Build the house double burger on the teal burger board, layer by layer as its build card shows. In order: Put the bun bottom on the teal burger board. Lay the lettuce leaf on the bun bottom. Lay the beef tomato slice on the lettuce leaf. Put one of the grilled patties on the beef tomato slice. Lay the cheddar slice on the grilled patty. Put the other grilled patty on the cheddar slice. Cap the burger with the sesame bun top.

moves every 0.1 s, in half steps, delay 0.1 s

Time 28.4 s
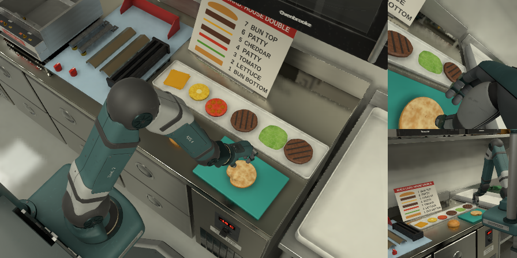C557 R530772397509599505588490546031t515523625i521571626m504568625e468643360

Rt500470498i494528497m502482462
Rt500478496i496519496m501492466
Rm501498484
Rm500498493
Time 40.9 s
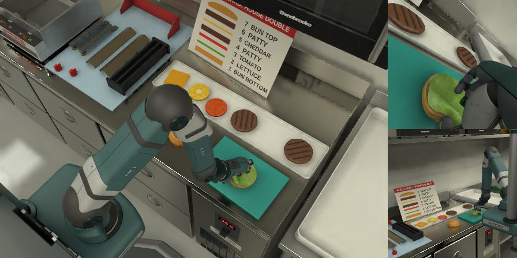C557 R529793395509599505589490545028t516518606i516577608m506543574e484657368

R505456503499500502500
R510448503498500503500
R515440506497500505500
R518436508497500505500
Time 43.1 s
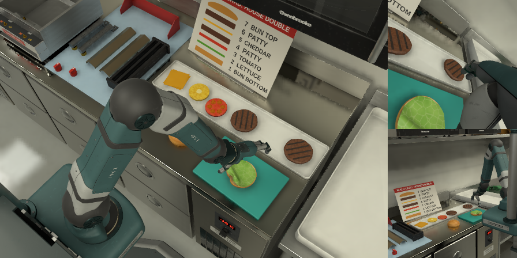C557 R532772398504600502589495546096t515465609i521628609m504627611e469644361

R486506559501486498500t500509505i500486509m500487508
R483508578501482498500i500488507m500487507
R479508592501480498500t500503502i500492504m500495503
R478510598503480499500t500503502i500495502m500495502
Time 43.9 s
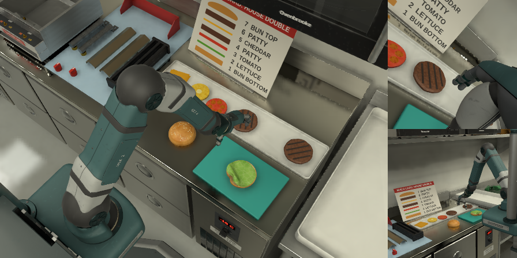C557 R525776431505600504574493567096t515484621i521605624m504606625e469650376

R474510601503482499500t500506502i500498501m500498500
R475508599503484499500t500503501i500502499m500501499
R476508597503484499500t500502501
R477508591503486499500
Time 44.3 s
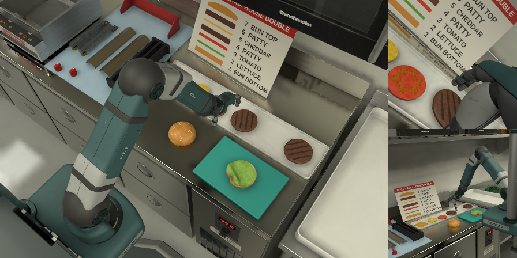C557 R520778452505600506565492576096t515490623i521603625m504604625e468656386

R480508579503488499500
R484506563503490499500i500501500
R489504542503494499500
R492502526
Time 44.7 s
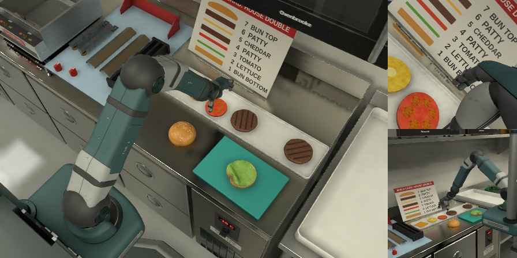C557 R516780470505600507558491581096t515489623i521605624m504605625e467662394

hold
hold
hold
R493506492496498502500
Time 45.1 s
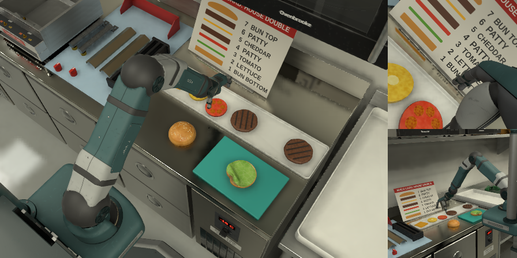C557 R515780473505600508557490582096t515489623i521605624m504605625e467663395

R487512483490498506500
R479518476485500510500
R476524470484500512500
R476526470483500513500
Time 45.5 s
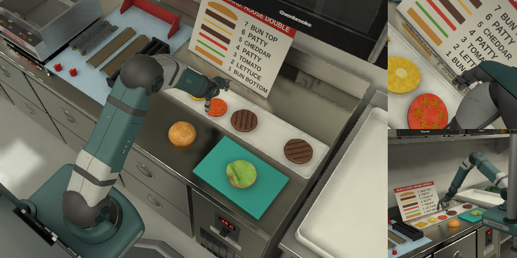C557 R512783469501600502556498583096t515489623i521605624m504605625e466663395

R477526473484500512500
R483526481489500507500
R493528489493500505500
R499526497
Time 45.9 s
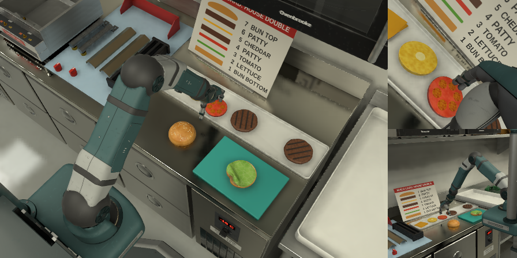C557 R507788463494599491556511582096t515489623i521605624m504605625e467664396

R506520506
R511510513
R513502517
R515502518m500501501
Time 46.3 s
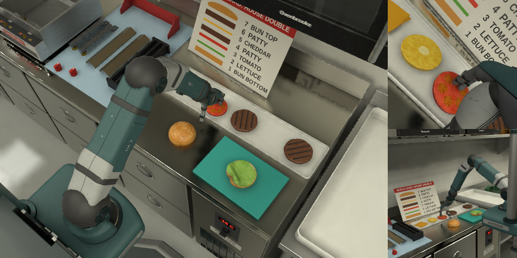C557 R508792464493599489556513582096t515489623i521605624m504605625e468668398

R514502515
R508502509
R502500504
R499488502501500498500
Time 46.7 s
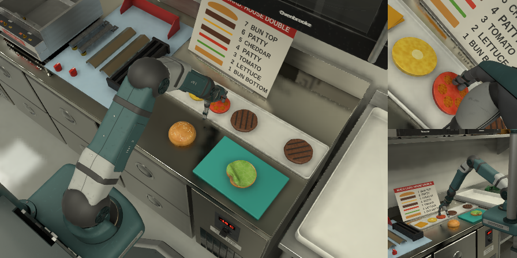C557 R510792467493599490556513582096t515489623i521605624m504604626e469670399

R501474503505500496500m500502500
R509470512510500494500m500501500
R516478521515500490500m500500499
R524484530517500487500m500499500
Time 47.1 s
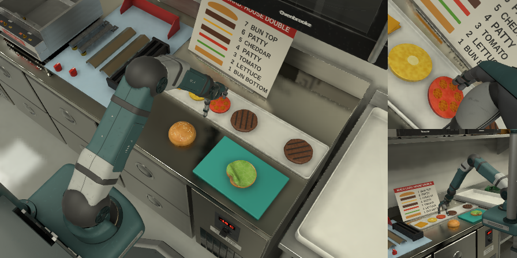C557 R511788468495600494556508582096t515489623i521605624m504606626e468667398

R526488531517500487500
R521490524515500490500
R513494517510502494500
R507498508506500497500
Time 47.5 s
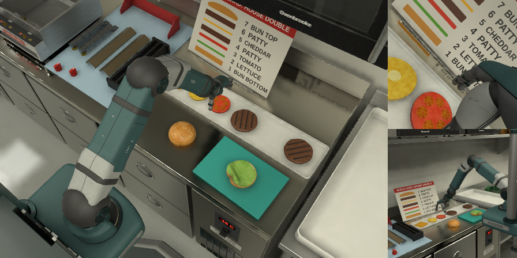C557 R517785475504600506556493582096t515489623i521605624m504605626e469668398

hold
R500500500500500500500
hold
hold
R498516499501500498500
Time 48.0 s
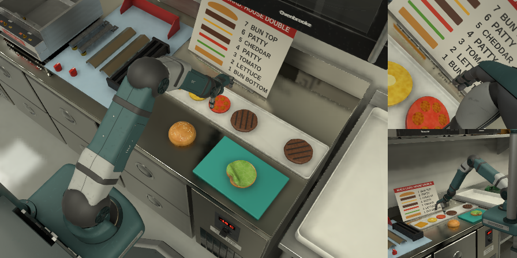C557 R517785476505600508556490582096t515489623i521605624m504605626e469669399

R495530497504500498500
R496536500504500498500
R496534500
R498530499501500498500
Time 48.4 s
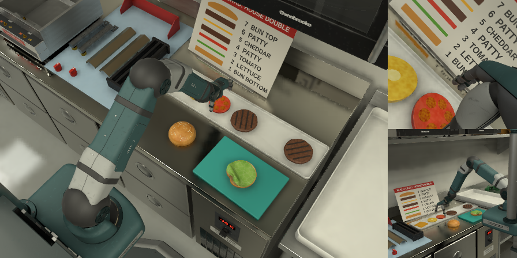C557 R517790476507599510556488582096t515489623i521605624m504605626e470672400

R498526499
R500514500
hold
hold
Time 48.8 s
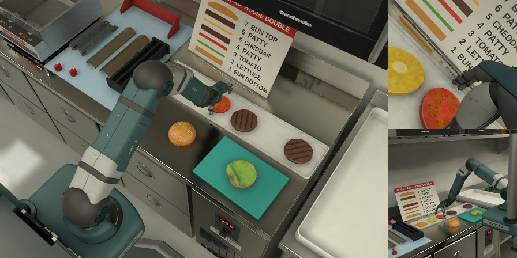C557 R517795476507599510556488582096t515488623i521605624m504605626e471675402

R500502500
R502498501
R508498509
R515498518
R516500521
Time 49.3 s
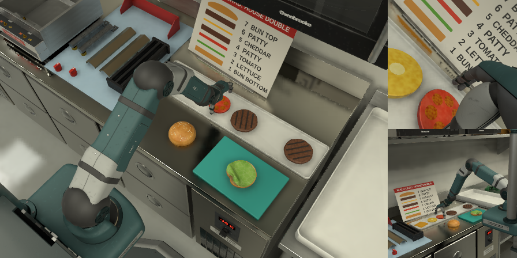C557 R518795478507599510556488582096t515488623i521605624m504605626e471676402

R517500522
R517500522
R517500519
R514498515504500498500t500501500
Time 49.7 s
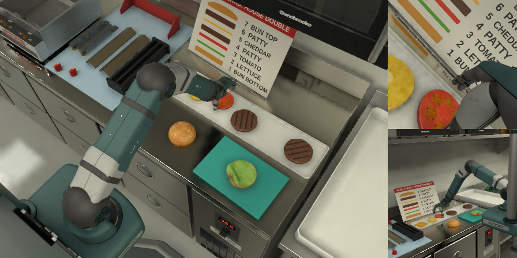C557 R521795482507599510556488582096t515488623i521605624m504605626e472679404

R508498509506500497500
R504494505515500490500
R500488500522500485500
R499486495524500482500t500504501
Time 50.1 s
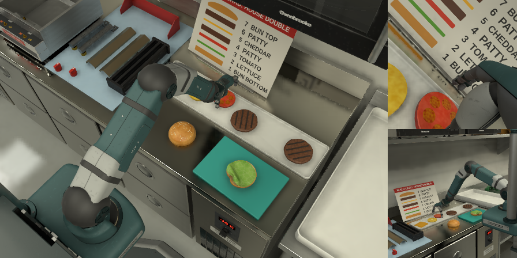C557 R523793484512598518555478580096t515486622i521605624m504605626e472680404

R497488494525500480500
R496490495524500482500t500505501
R496492495524500482500t500505501
R496492495523500484500t500506501
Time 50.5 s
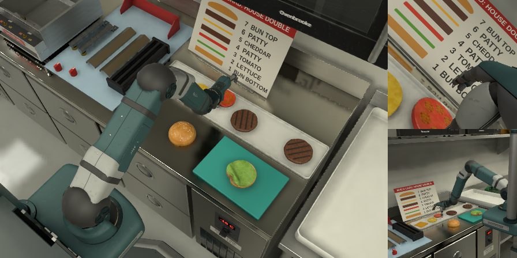C557 R523790484524590535551457575096t515488623i521605624m504605626e472680404

R498492496522500485500
R499490497518500489500t500504501
R502488501511500493500t500503500
R502484504506500494500
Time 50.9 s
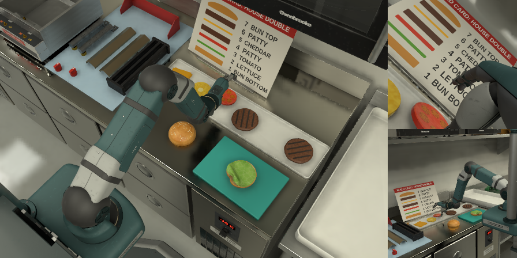C557 R522787483532582547547443567096t516491623i521605624m504605626e473682404

R502480504505500496500
R506480506
R508482509
R507480511
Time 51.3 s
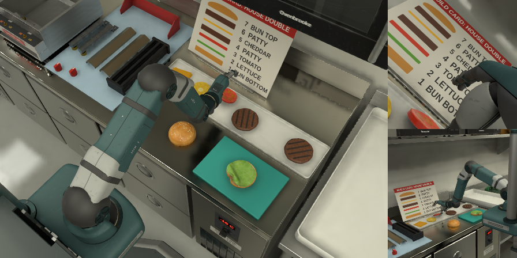C557 R523783484534580550545440566096t516492623i521605624m504605626e473680404

R507480511
R510480510
R510480510
R509480512
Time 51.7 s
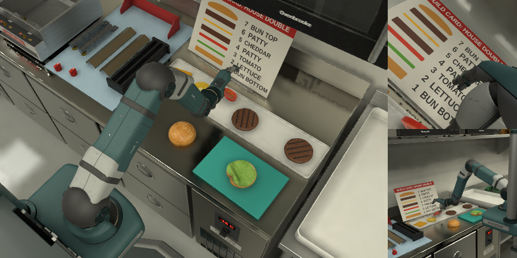C557 R525779486534580549545440566096t516492623i521605624m504605626e472678403

R507484511t500499501i500497501m500498500
R507488508499500502500t500497501
R506492506t500502502i500496501m500496500
R502496501i500495500m500496500
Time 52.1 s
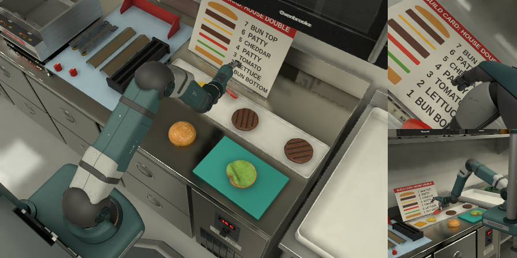C557 R527776489534580549546441566096t515490624i521603625m504603626e472676402

R501496498501500498500t500501501i500497500m500496500
Rt499503501m500501500
R500500500501500498500t500512502i500495502m500498500
R500500500t500504500i500495500m500496500
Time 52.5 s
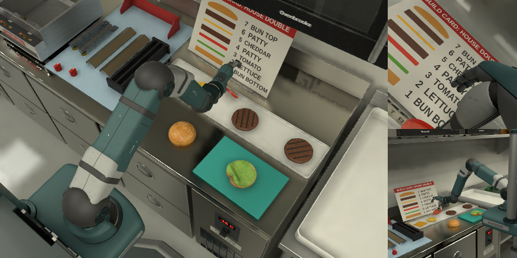C557 R527775489534580549545440566091t515494625i521599626m504601626e472676402

Ri500497500
R499500497t500498499i500501499m500496500
Rt500499500m500500499
Rt500507501i500496500m500498500
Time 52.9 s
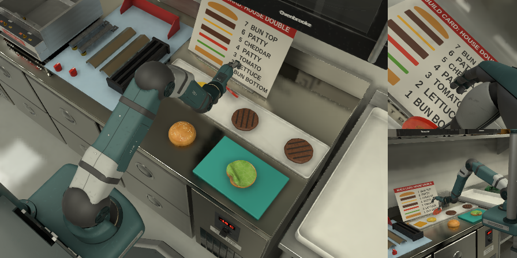C557 R527775488535580550545440566083t516498625i521595626m504596626e472676402

Rt500502500i500499500
Rt500506500i500497500m500497500
Rt499499499i500501500m500499500
Rt500505500i500496500m500497500
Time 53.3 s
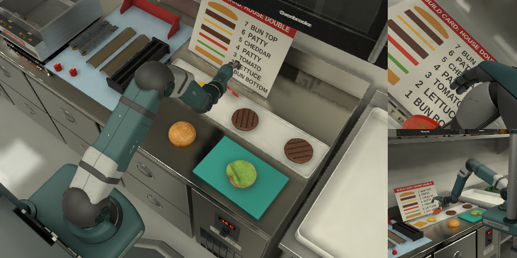C557 R527775488535580550545440566077t516501625i521593626m504594625e472676402

Rt500497499i500501499m500501500
Rt500502500i500498500m500496500
R498500499i501500500m500498500
R499502497t500510501i500494501m500496500
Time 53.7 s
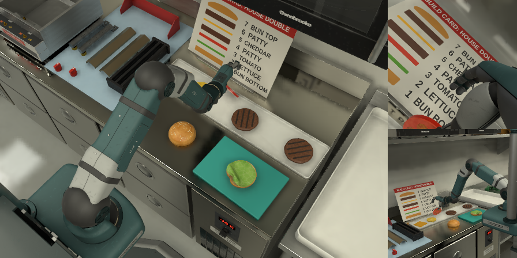C557 R527775488535580550545440566074t515502625i521591626m504591625e472676402

R498502496t500503500i500496500m500495500
R498504496t500507499i500491499m500489500
R498504496t500507499i500492499m500495500
R498504496t500509500i500489500m500491500
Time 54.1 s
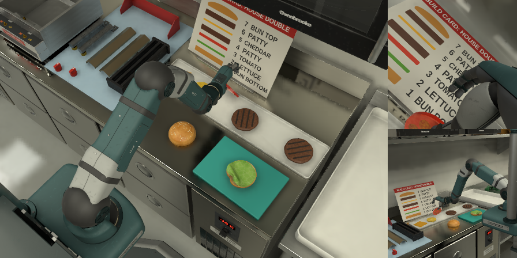C557 R526776488534580550545440566059t515510625i521583625m504583625e472676402

R498504496t500509500i500495500m500495500
R498508496499500502500t500508500i500495500m500490500
R500512500494500506500t500508500i500495500m500495500
R504512505488500509500t500508500m500495500
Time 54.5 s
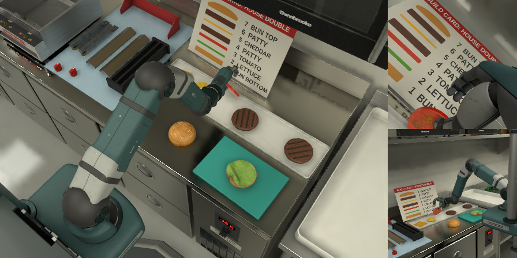C557 R526777487534580549546440566042t515519625i521576625m504576625e472677402

R506512506485500510500t500504500i500495500m500495500
R506510506485500510500t500504500i500495500m500495500
R504506505491500508500t500500499i500497500m500498500
Rt500508498i500496499m500498499
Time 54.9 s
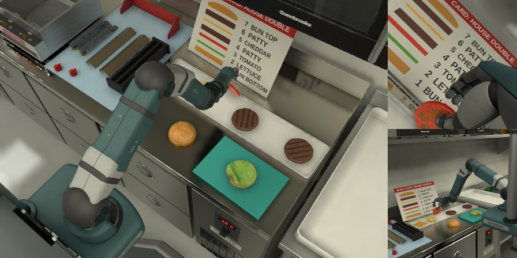C557 R526780488528587540550451572028t516526625i521569625m505569625e472676402

Rt500501500i500499500m500499500
Rt500509498i500494499m500496499
Rt501516495i500489497m500494498
Rt500498500i500500501m500499500
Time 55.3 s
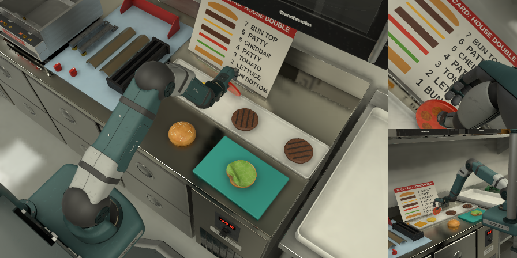C557 R526780488527588539550452572018t516532623i521564625m505566625e472676402

Rt499492502i500505501
R500502500496500502500t499495503i500500501m500498501
R502508501489500507500i500496500
R502510501485500510500t500504500i500496500m500496500
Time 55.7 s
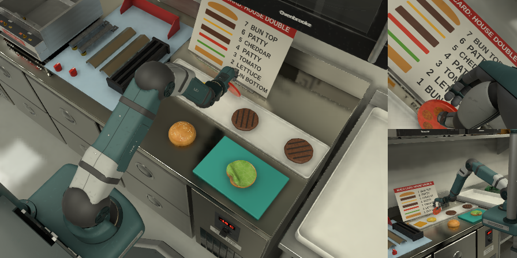C557 R526781488526589537551455573018t515530624i521563625m505564625e472676402

R500508500484500512500t500505500i500496500m500496500
R501504498485500510500i500496500m500496500
R499502497488500509500t500504500i500496500m500496500
R499500497492500507500t500504500i500496500m500496500
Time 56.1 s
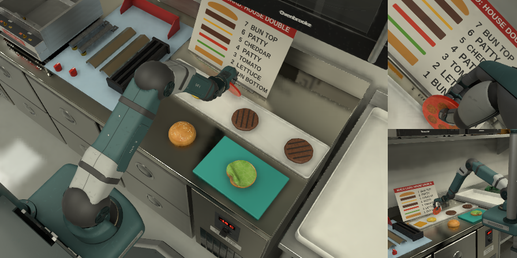C557 R526783487519594527554467578008t515535624i521558625m505559625e471676402

Rt500504500i500495500m500496500
R500500500t500505500i500495500m500495500
Rt500506500i500493500m500495500
R500494500t500503499i500492499m500494500
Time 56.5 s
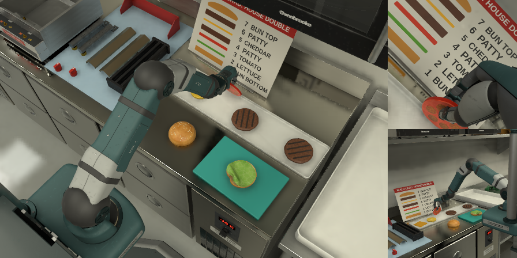C557 R526783487517596524555470578005t515536625i521556626m505555626e471675401

R498484499i500491498m500493499
R498468496i500496498m500492498
R497452494t501512497i499495498m500497498
R495446493i499495498
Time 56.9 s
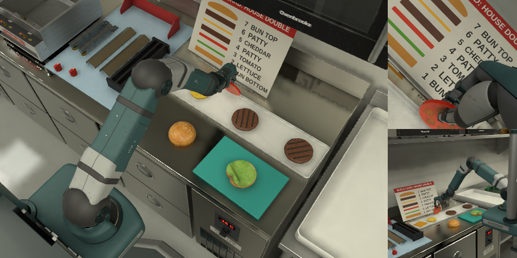C557 R526779487517596524555470578004t515532626i522551626m504551627e470672400

R497446494t501513497
R496454495
R498466496
R499480497
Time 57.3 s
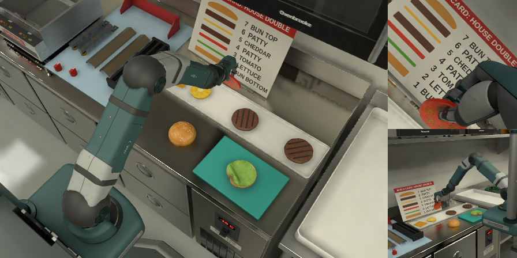C557 R525767485517595525555470578003t515535626i522553626m504553627e467665396

hold
hold
hold
hold
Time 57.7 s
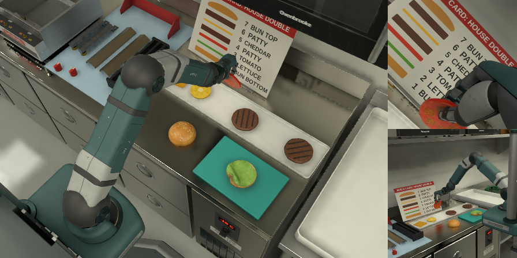C557 R525765485517596524555470578003t515535626i522553626m504553627e467663395

R502500485500502500500
R506500466500504500500
R508500447500506500500
R511502430499508502500
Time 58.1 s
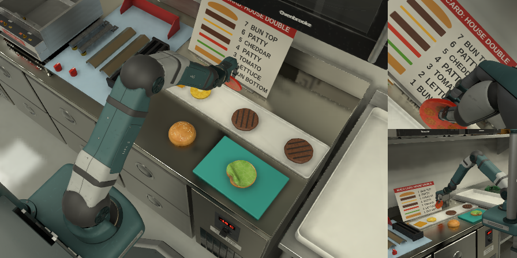C557 R526765480517595524556470577003t515535626i522553626m504553627e467662393

R514500416499512502500
R516502405497512501500
R516502401497514501500
R516502401499514502500
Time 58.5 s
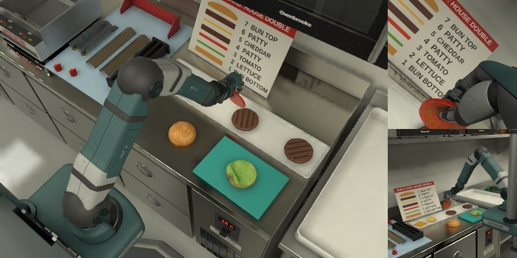C557 R529766461519596522563471572003t515535626i522553626m504553627e467656386

R519502400499516502500
R519502400497516501500
R519502400497516501500
R517502399497518501500
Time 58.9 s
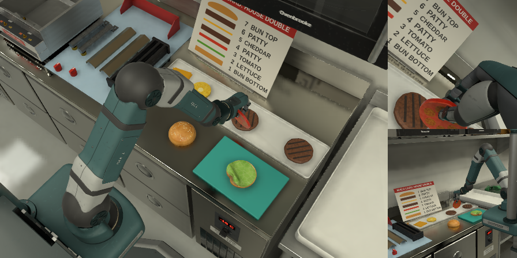C557 R532766440520596519571472564003t515535626i522553626m504553627e468650377

R517502399500518500500
R519502400500520500500
R520502401497520501500
R517506406497518501500
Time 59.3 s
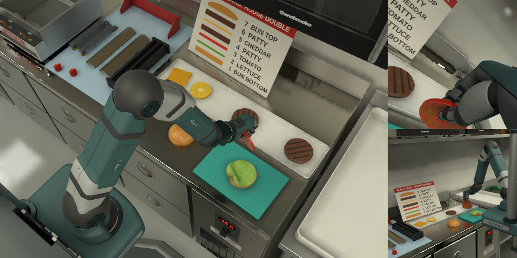C557 R536767418523596516580472554003t515535626i522553626m504553627e469647369

R510514423498514499500
R502524441499512497500
R497534461501508498500
R492538477502504497500
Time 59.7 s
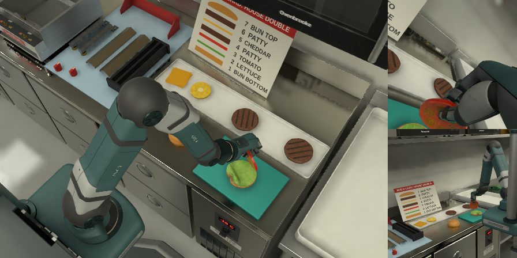C557 R538770404524596514584472546003t515535626i522553626m504553627e472646364

R484532484503500490500
R476524486505500487500
R471522486506500485500
R470524485506500485500
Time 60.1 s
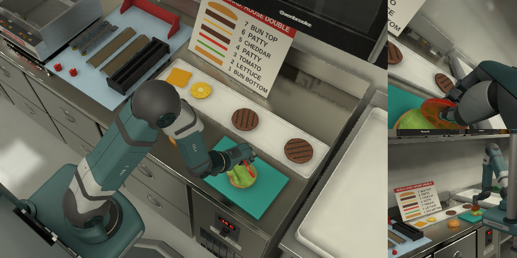C557 R534777400532593517583464544003t515535626i522553626m504553627e478651366

R471528486507500488500
R477530489505500491500
R482528492t500506498i499498499m500501499
R483522493t500498499i499507500m500508499
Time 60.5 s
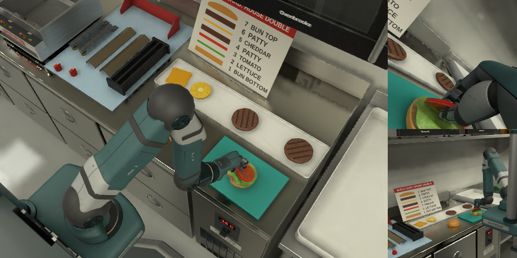C557 R528782397539590521579456542003t515535626i522553626m504553626e484659370

R483514493498500503500t500493499i500515501m500513499
R485508494497500505500t500492499i500514500m500512500
R483502493495500509500t500492499i500510498
R484496491495500513500t500497500i500502499
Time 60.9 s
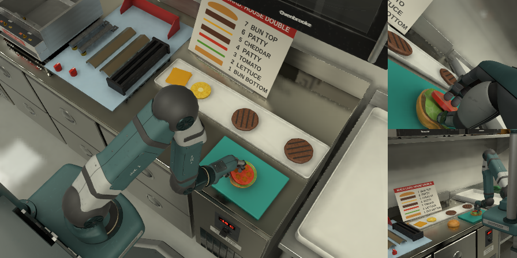C557 R525785395537591519580459543023t515528625i521566626m504566625e486661371

R490482494493500517500
R497470498490500522500t500496500i500504500m500505500
R511462502490500522500t500484500i500516500m500517500
R525456505489502519500t500472500i500528500m500528500
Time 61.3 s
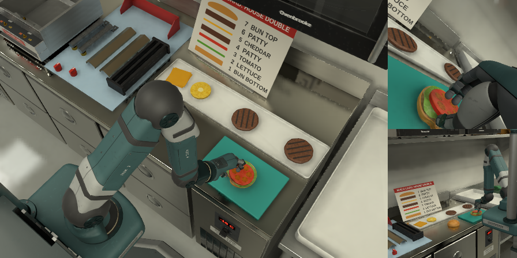C557 R523781394524596513585473545031t515524625i521570625m504570626e479653367

R533452507489502519500t501468499i500534498m500534499
R534452508491502520500t501474496i500527495m500525497
R527462506493502517500t500483495m500516496
R517474503494500510500
